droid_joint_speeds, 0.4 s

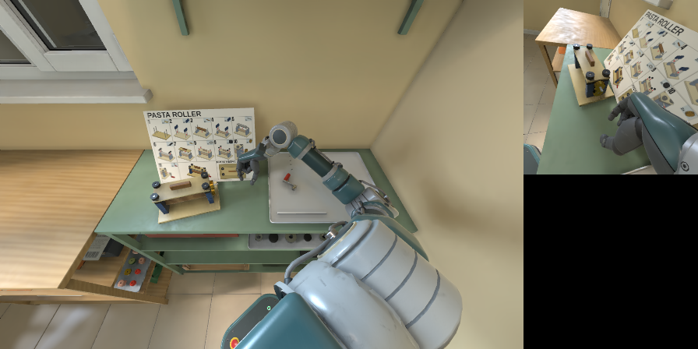R joints 6 50 4 110 75 -80 3, 456 -259 112, -20 32 -93, 93 36 -8, 17, tips 15 24 125, 15 69 126, 6 44 74, -10 40 66, -21 39 60. Torso joints 722. Base. Head -39 50. Camera 112 -53 619, 50 -40 -77, -63 -78 0

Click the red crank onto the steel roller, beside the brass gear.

[-0.69, -0.09, 0.75, -0.07, 0.35, -0.05, -0.55, 0.82, 0.000, 0.000, 0.000, 0.000, 0.000, 0.000, 0.000, 0.000, 0.000, 0.000, 0.000, 0.000, 0.000, 0.000, 0.000, -0.001, 0.000, 0.000, 0.000, 0.00, 0.00]
